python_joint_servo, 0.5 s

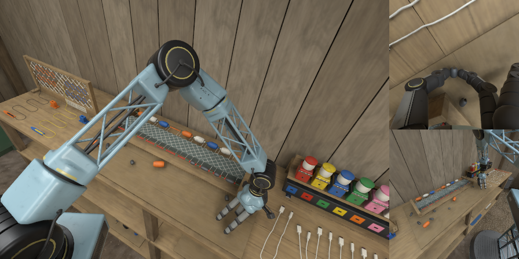R joints 34 61 -42 102 62 41 132, 346 -608 35, 1 -3 -100, -45 89 -3, 16, tips 0 -21 175, 30 124 158, 0 18 177, -30 124 158. Torso joints 604. Base. Camera -111 -324 878, 76 -4 -65, 1 -100 7
arm.servo_j([0.596, 1.069, -0.735, 1.779, 1.084, 0.722, 2.300])
arm.gripper.move(0.016)
arm.move_thumb(0.000, -0.021, 0.175)
arm.move_index(0.030, 0.124, 0.158)
arm.move_middle(0.000, 0.018, 0.177)
arm.move_ring(-0.030, 0.124, 0.158)
torso.move(0.604)
base.move(0.000, 0.000, 0.000)

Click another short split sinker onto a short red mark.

arm.servo_j([0.589, 1.055, -0.743, 1.786, 1.078, 0.725, 2.303])
arm.gripper.move(0.001)
arm.move_thumb(0.000, -0.014, 0.173)
arm.move_index(0.030, 0.108, 0.169)
arm.move_middle(0.000, 0.004, 0.173)
arm.move_ring(-0.030, 0.109, 0.170)
